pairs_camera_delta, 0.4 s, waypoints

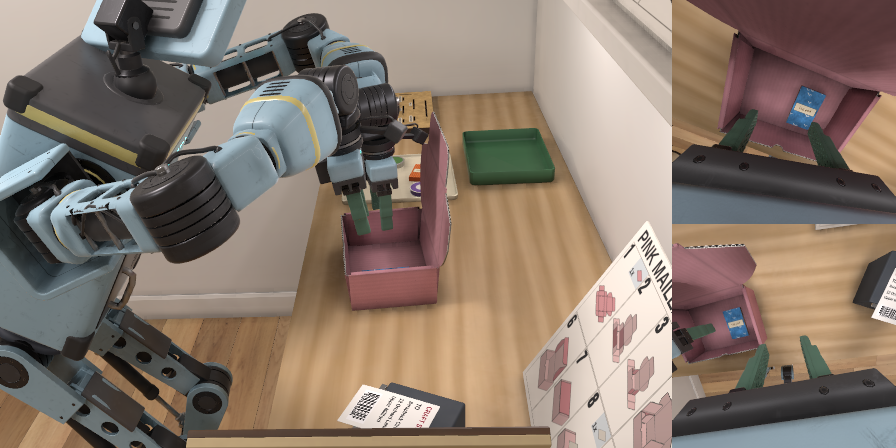R 40 -9 1133, 25 85 46, 1 48 -88, 44. L 85 -21 1357, 11 86 50, 16 48 -86, 71. Base. Camera 764, -8 -87 -48

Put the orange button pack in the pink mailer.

R: position x=+0 y=+0 z=+0 | L: position x=-6 y=-77 z=+148 rotation rx=+0.8 ry=-21.6 rz=-15.9 grip=-3 | base forward=+0 left=+0 turn_left=+0.0
